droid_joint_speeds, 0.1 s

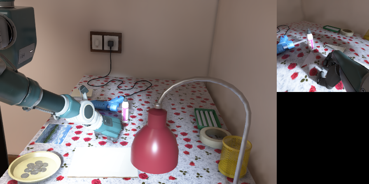R joints 89 65 -127 115 -125 9 -114, 447 -115 737, -16 52 -84, 95 30 0, 12, tips 17 27 106, 18 63 107, 6 43 73, -10 40 65, -21 39 59. Torso joints 590. Camera 587 -990 1249, -4 93 -36, 100 6 4

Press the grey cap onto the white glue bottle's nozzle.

[0.11, 0.01, -0.08, 0.03, 0.07, 0.00, -0.04, 0.92, 0.000, 0.000, 0.000, 0.000, 0.000, 0.000, 0.000, 0.004, -0.012, 0.000, 0.000, 0.000, 0.003, 0.000, -0.013, 0.000]
